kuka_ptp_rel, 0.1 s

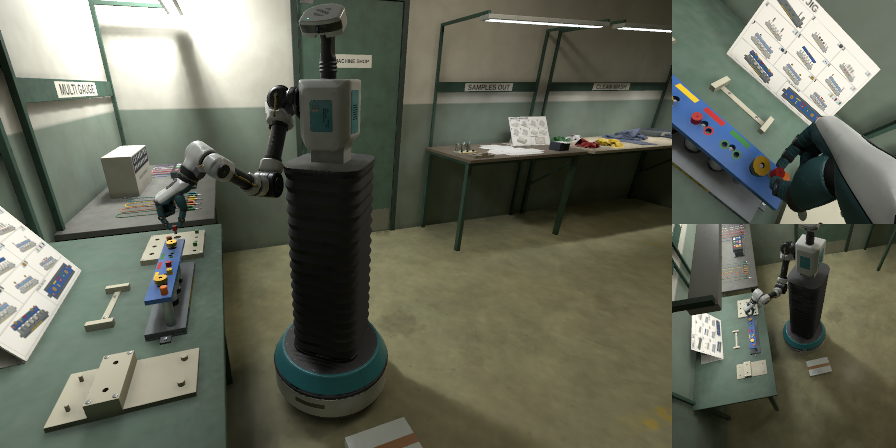R joints 27 -1 94 -27 -91 37, 537 -295 174, 2 -1 -100, 71 -70 2, 3, tips 15 33 124, 16 58 125, 7 45 63, -10 43 56, -22 42 51. Torso joints 459. Base. Camera 1258 470 555, -87 -31 -38, -33 94 0

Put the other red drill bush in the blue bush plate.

PTP_REL {A1 3.10, A2 -1.09, A3 -3.99, A4 0.15, A5 1.72, A6 -1.79}
GRIP(0.4)
